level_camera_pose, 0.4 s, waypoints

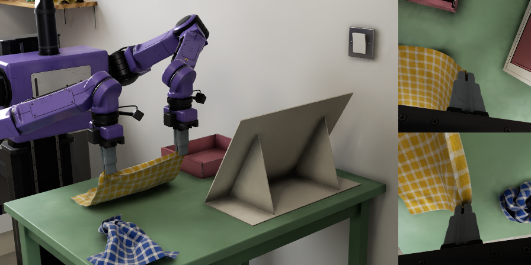R -247 559 1580, 1 100 1, 59 0 -81, 2. L -65 560 1718, 0 100 1, 63 1 -77, 2. Base. Camera 685, -1 28 96, 100 3 0
R438640645501600501559500419002 L484640680500600501563501423002 B500500500

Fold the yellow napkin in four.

R441643641501600500561500420000 L487643675500600501564500423000
